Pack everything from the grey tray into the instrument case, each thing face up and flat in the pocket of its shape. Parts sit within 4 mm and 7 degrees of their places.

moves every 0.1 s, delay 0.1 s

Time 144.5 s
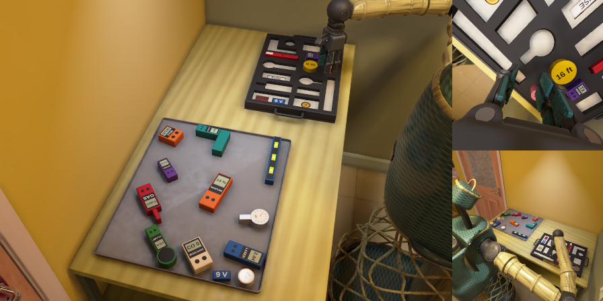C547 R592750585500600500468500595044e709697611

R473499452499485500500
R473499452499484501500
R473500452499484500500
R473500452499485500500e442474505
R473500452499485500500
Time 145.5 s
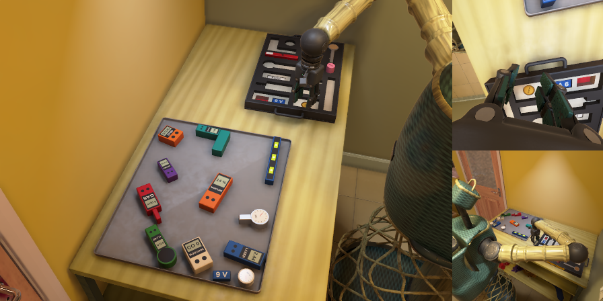C547 R564749534501600500422501563044e648666615

R473500452499484501500e438487481
R473500452499484501500e439488477
R472501452500485500500e439489474
R472502453500485500500e442493473
R473504453499485501500e445496470
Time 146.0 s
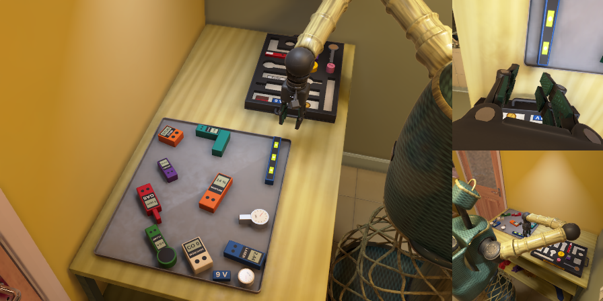C547 R550749508501600501408501538044e614659604

R476507457499489501500e451500471
R478510462499493501500e458503474
R483513470499496500500e467507480
R488515480
R493514489
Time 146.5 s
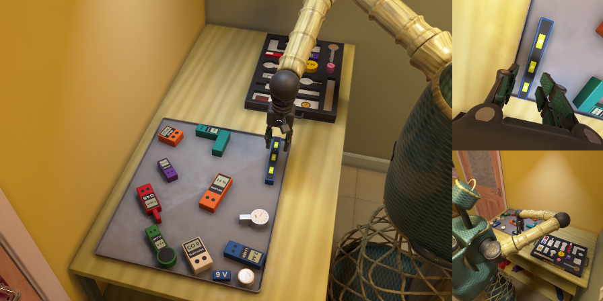C547 R538754487501600500402501521044e589659589

R497511495
R499506499
R500502500
hold
hold
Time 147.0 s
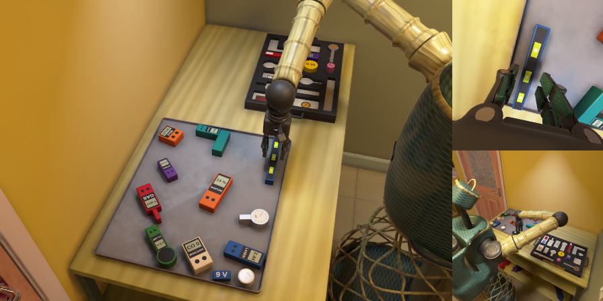C547 R536759484501600500402501521044e584661586

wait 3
R501501500
hold
R500500500
hold
hold
R500503500500499501500
R500508501
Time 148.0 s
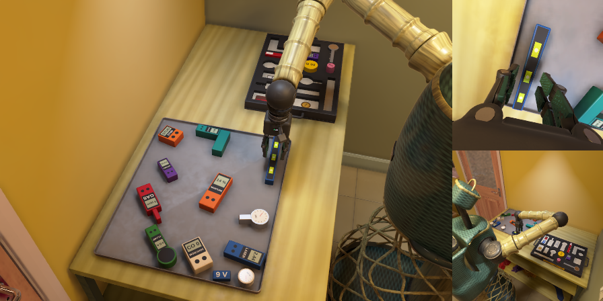C547 R536759484501600500402501521044e584662587

R500512501
R500513500
R500512500
R500510500
R500507500
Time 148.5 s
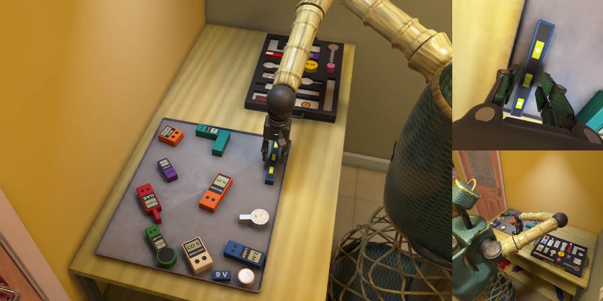C547 R536765484500600500402500520044e583664587

R500503499
R500501499
R500500499500500500481
hold
hold
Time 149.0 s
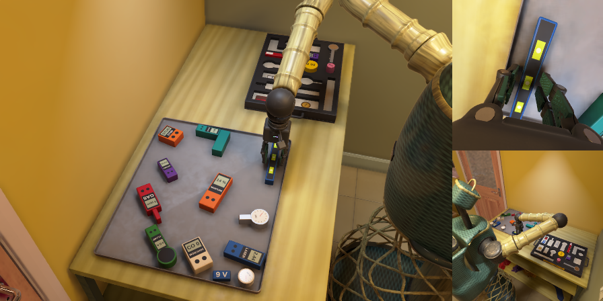C547 R536767484500600500402500520040e583665586

hold
R500499500
R500493500500500500495
R501485500
R503473503
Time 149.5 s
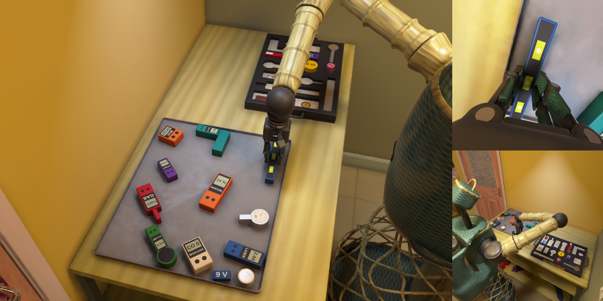C547 R536765484500600499402500520028e583665586

R505464509e518484508
R511463521e531485518
R518470533e542488524
R524479541e550495529
R526486543e553501529
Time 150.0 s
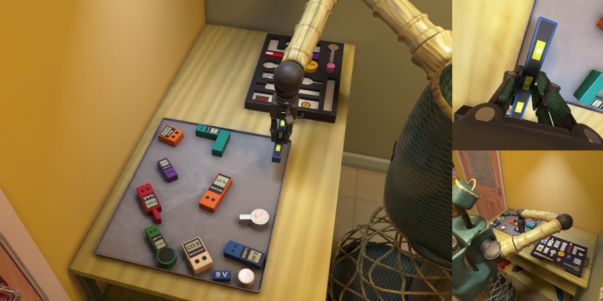C547 R542748495500600499402500520028e597657594

R528492544501501499500e556506530
R529496545
R530498545
R531499544501501500500
R531500543
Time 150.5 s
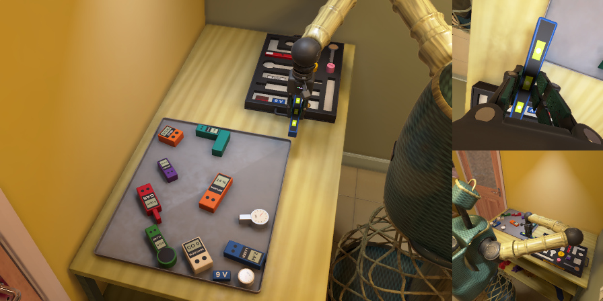C547 R557745519500600499402500521028e628661609

R531500543
R532500541500501499500e564525512
R533501541
R534502541
R535503540
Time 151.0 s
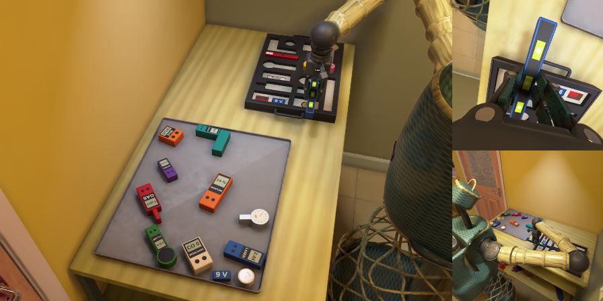C547 R574745542500600499403500523028e663672617

R535505539501501499500
R534507537
R529511531
R524514525
R516517517
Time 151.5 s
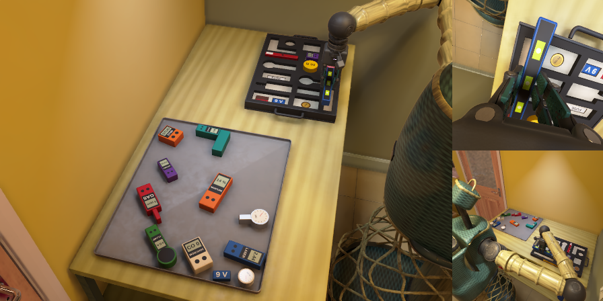C547 R591749561500600499403500523028e697689615

R509518510
R504514504
R501509501
hold
hold
